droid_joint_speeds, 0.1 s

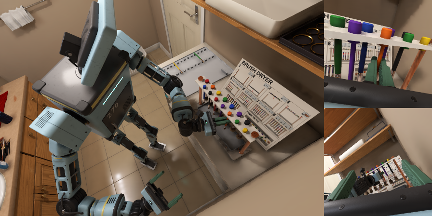R joints 29 50 -28 96 7 46 -111, 506 -249 222, 51 73 45, 86 -41 -31, 99. L joints 65 8 -63 80 -45 -90 -98, 649 126 199, 86 51 0, 51 -86 -1, 7. Torso joints 475. Base. Camera 632 -272 906, -38 42 -82, 89 41 -20

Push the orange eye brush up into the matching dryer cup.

[0.00, 0.00, 0.00, 0.00, 0.00, 0.00, 0.00, 0.10, 0.04, 0.02, 0.04, 0.11, 0.04, -0.04, -0.11, 1.00, 0.000, 0.000, 0.000, 0.00]
